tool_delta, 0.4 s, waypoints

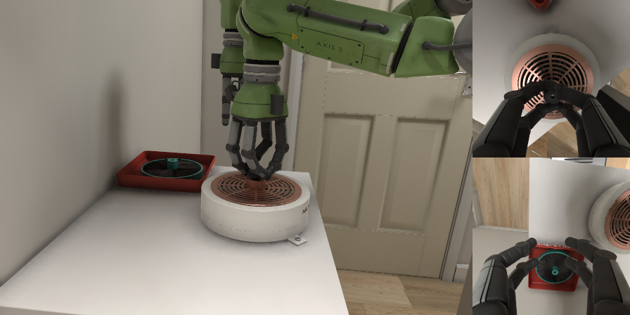R 1 155 820, 0 100 0, 3 0 -100, 44, tips 19 -30 147, 18 30 147, -18 30 147, -18 -30 146. L 44 206 607, 0 100 0, 81 0 59, 0, tips 21 -2 141, 18 -9 147, -18 3 143, -18 9 146. Base. Camera 298, 1 29 96, 100 -5 0

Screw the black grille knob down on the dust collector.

R500499500500500500501t500500500i500500500m500499499r500500500 L501501500500500500539t498535506i500473500m500462504r500527501 B499500500
